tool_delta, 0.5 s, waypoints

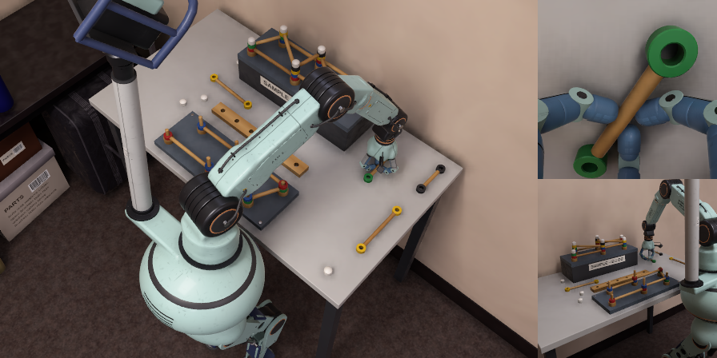R 332 1576 1086, 0 100 0, -76 0 65, 14, tips 0 -16 133, 12 8 133, -12 8 133. Base. Camera 1576, 0 83 55, 100 1 0

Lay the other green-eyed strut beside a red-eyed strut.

R503504465500500501490t500519485i476485476m525484477 B499500500
